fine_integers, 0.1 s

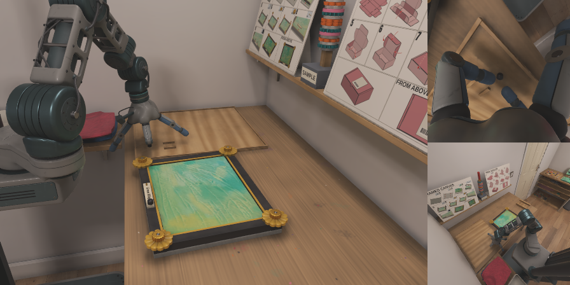R 377 198 15, 13 0 -99, 0 100 0, 22, tips 0 -21 127, 123 0 139, 0 20 126, -123 0 139. Base. Camera 341 -844 520, 21 87 -44, 97 -23 1
37671,19816,1485,46,30129,-18,2221,0,-2084,12710,12335,0,13853,0,2036,12637,-12290,0,13888,0,0,0

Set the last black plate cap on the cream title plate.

37528,19825,54,51,30047,34,2299,0,-2134,12749,12444,0,13752,0,2111,12704,-12356,0,13843,-1,0,-1
